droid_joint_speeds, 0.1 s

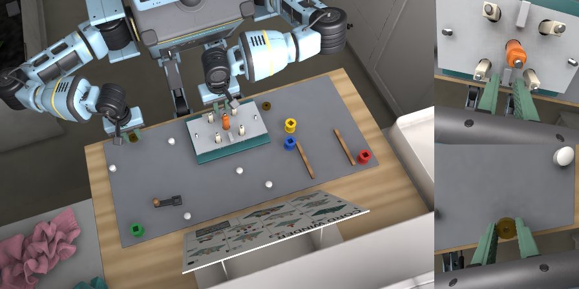R joints 128 73 -86 137 94 -93 65, 378 -296 43, 1 1 -100, -1 -100 -1, 27. L joints 142 14 -92 112 -76 86 -83, 401 -4 87, 0 0 -100, 0 -100 0, 21. Torso joints 247. Base. Camera 1017 -133 1062, -45 7 -89, 30 95 -8

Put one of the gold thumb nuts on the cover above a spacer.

[0.32, -0.79, -0.14, -0.24, 0.19, 0.00, 0.57, 1.00, 0.27, 0.15, 0.31, -0.07, 0.37, 0.31, -0.29, 0.53, -0.002, 0.000, 0.000, 0.00]
